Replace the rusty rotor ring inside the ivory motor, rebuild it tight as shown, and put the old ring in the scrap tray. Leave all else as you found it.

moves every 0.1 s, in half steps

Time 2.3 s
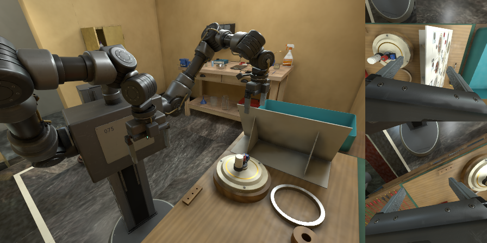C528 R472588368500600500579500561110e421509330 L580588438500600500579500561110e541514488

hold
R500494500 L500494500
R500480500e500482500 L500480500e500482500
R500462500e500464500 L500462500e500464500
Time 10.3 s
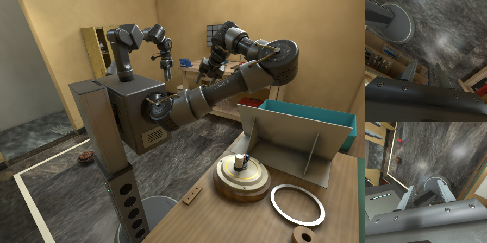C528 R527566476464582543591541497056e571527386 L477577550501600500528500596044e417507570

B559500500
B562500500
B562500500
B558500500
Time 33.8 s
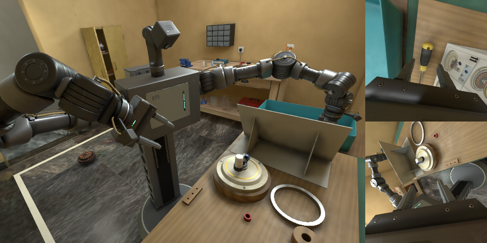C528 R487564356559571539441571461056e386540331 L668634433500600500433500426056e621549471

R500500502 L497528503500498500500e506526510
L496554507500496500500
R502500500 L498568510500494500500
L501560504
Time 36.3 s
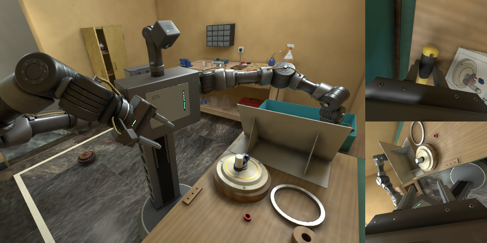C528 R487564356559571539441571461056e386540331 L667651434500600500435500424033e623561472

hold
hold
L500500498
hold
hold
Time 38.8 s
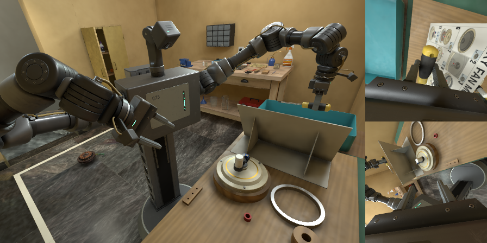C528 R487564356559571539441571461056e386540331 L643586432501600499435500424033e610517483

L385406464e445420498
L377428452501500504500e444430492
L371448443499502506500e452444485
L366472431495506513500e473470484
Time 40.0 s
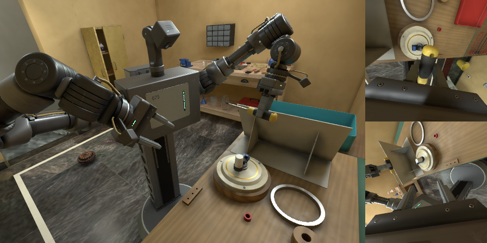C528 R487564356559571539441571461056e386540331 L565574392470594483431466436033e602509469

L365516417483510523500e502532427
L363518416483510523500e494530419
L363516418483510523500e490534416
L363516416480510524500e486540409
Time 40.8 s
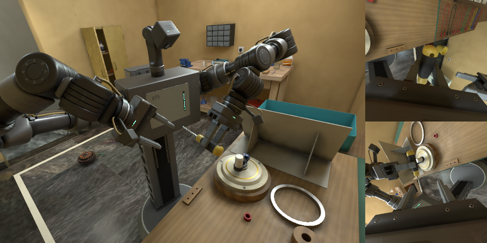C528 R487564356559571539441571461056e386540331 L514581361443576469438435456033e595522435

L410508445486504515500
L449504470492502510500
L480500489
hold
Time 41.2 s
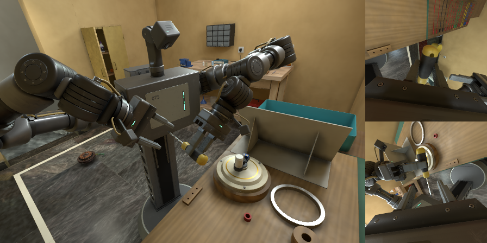C528 R487564356559571539441571461056e386540331 L505582356438571466441430460033e590527427

hold
L498500500
hold
hold
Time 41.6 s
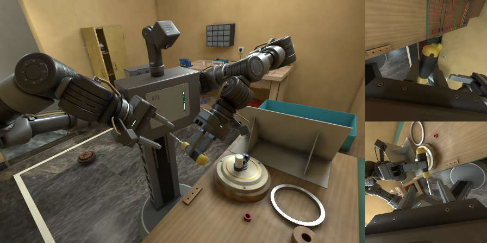C528 R487564356559571539441571461056e386540331 L504582355438571466441430460033e590527427

L498500502
hold
hold
hold
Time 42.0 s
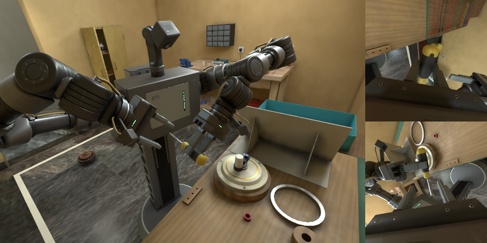C528 R487564356559571539441571461056e386540331 L504582356438571466441429460033e590527426

R516520512500500500494
R532540523
R544554530
R546554531e538510484
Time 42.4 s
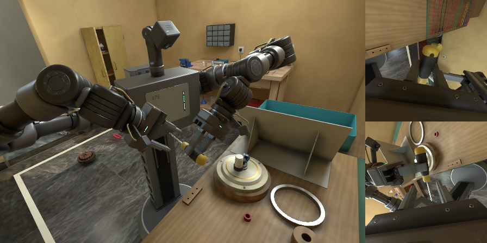C528 R493572361559571539441571461050e390542329 L504582356438571466441430460033e590527426

R543550530500500500500
R535546526
R530538521
R523528517
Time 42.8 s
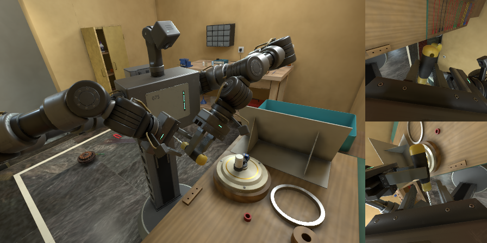C528 R500581365559571540441571461050e398544326 L504582356438571466441430460033e590527426

R514516509
hold
hold
hold
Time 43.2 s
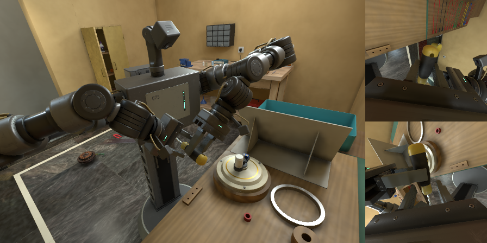C528 R502582366559571539441571461050e400545325 L504582356438571466441429460033e590527426

R500500500500500500460
R500500500500500500460
R500500500500500500460
R500500502500500500465
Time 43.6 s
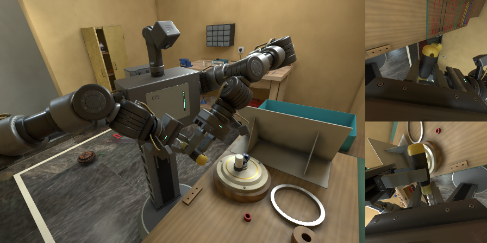C528 R502582366559571539441571461024e400545325 L504582356438571466441429460033e590527426

hold
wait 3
L500500500500500500523
hold
hold
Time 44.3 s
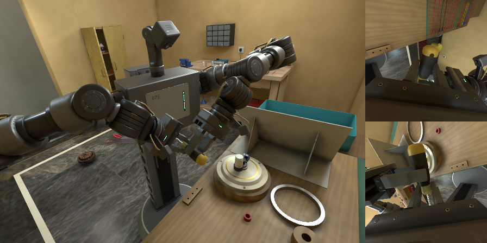C528 R502582366559571539441571461023e400545325 L504582356438571466441429460042e590527426

hold
hold
hold
L509490506
L523472515
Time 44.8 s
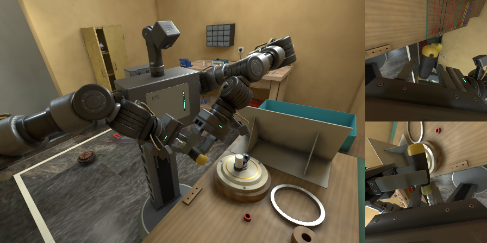C528 R502582366559571539441571461023e400545325 L504582356438571466441430460056e590527427

R500498500 L535456526493506496500
L542448534482518490500
L537450537466538480500
L529456535447556470500e512458556
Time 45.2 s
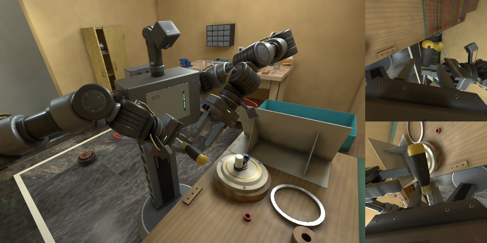C528 R502582366559571539441571461023e400545325 L512572362438571465433430476056e595522436

R498500500486482491500 L516464536436568463500
R498500500461452473500 L512468538435572459500
R500498500441428460500 L510470539433572459500
R502498502432418454500 L509470541434574457500
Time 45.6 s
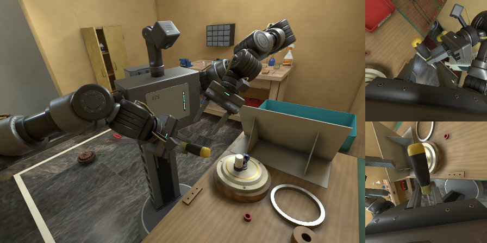C528 R501582366558571540466566433023e400545325 L515566369440571463421453539056e596514446

R502498502431416452500e500494502 L510472539435570459500
R502500502431416452500 L508472537441566460500
R500500500432418454500 L506480528456550470500
R500500500436420455500 L503490515477528485500
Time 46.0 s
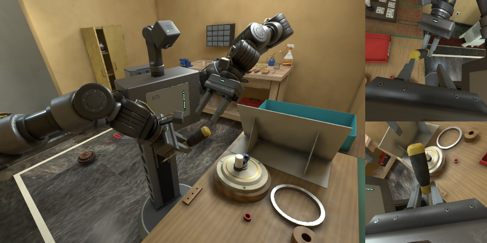C528 R502582367559571539529527408023e400544325 L516561376441571460441497581056e597510454

R500498500450438466500 L501498504e498494508
R500500498473468482500 Le495494503
hold
hold
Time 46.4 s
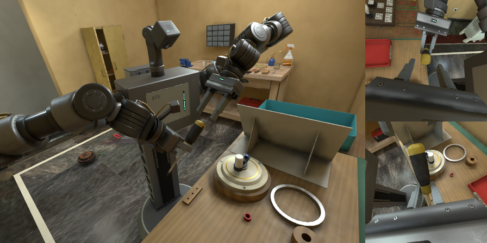C528 R502582366559571539556500417023e400544325 L517560376441570461445500583056e597509456

hold
hold
hold
L502500500
hold
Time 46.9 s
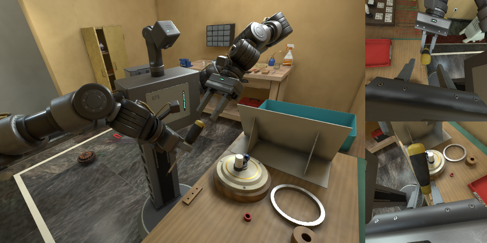C528 R502582366559571539556500417023e400544325 L517560376441570461444500583056e597509456

hold
hold
L482522488
L463544473500500498500
L450560466
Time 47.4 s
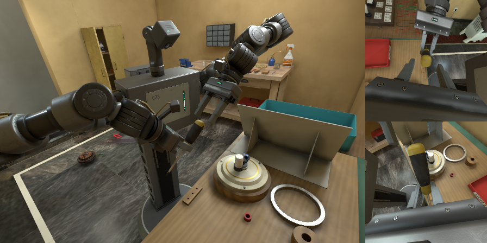C528 R502582367559571539556500417023e400544325 L514564374441571461444500583056e596510451

L449558464
L457550472
R500498502 L469536481
L484520490
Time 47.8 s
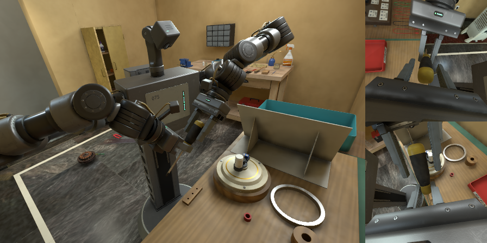C528 R502582366559571539556500417023e400544325 L505574368442571461444500583056e591513439

hold
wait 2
L500500500500500500460
L500500500500500500460
L500500502500500500460
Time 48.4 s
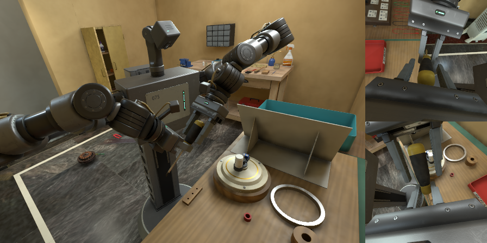C528 R502582366559571539556500417023e400544325 L504575368441571461444500583055e590514438

hold
L500500500500500500460
hold
L500500500
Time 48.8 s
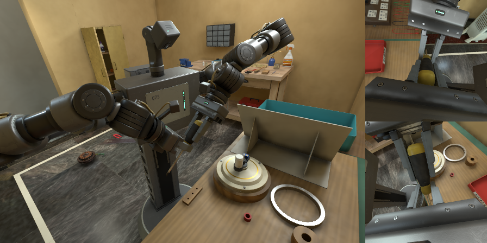C528 R502582366559571539556500417023e400544325 L504575368441571461444500583029e590514438

hold
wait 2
R500500502500500500533
hold
hold
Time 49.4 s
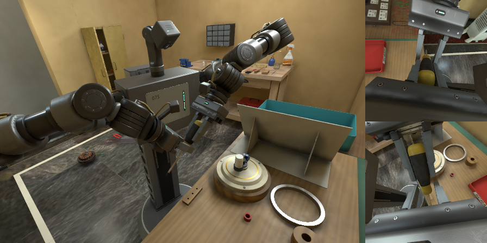C528 R502582366559571539556500417046e400544325 L504575368442571461444500583029e590514438

hold
hold
hold
R488484491
R463458471
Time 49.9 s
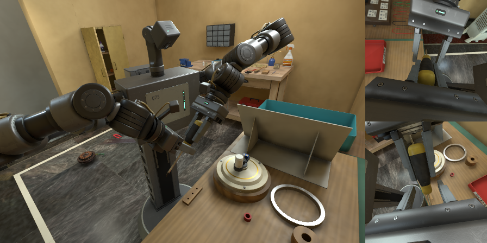C528 R501581366558571539556500417056e399544325 L504575368442571461444500583029e590514438

R443446451503508507500e441476524 L509482504498500500500
R431456431507520522500e450470524 L526456512498500498500
R437488423513542542500e482462518 L560452515496516481500
R452522422519566562500e521456509 L599476516492542451500
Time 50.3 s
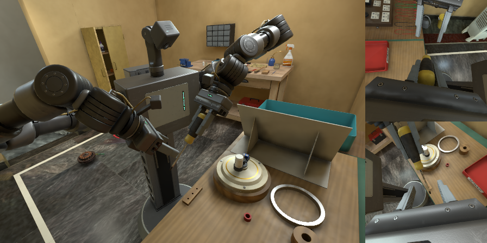C528 R489574354554576535543511410056e390539329 L509569369444573462447504585029e592510444

R466550423518584574500e547438508 L625506509491564430500
R472564424514594575500e562416518 L633526503495578423500e425428506
R472568424505600571500e568402527 L629540500502582427500e409436484
R471570426495604567500e579406532 L629548502509586430500e397446467
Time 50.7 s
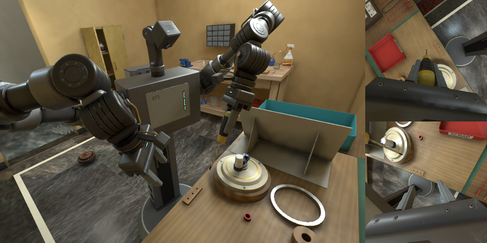C528 R483585339529594520476527407056e400525332 L534573370469593480500521598029e580498446

R471566430487602559500e587428525 L616562505515584440500
R476560435483596549500e587448522 L598582503520578449500
R483544449482574535500e571470512 L569592503517558463500
R492524472488540518500 L537588500509532479500
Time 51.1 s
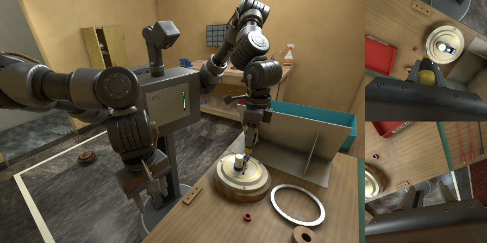C528 R478596327502600502420503440056e416514336 L553588371497600499552503585029e563495436

L514562501e509528469
L503532503
R500498502
hold
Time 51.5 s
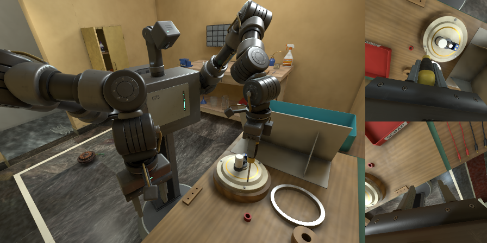C528 R478597326500600500417500444056e417514336 L555596371500600500556500583029e565499432

hold
hold
hold
L490516498500512500500
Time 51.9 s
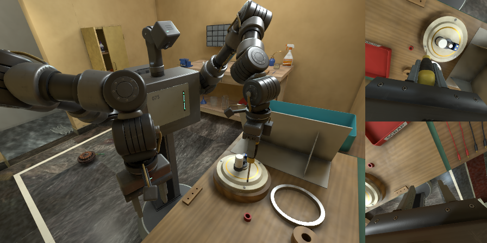C528 R477597326500600500417500444056e417514336 L555596371500600500556500583029e565499432

L483534494500522500500
L483540494500520500500
L493530496
L498516500500502500500
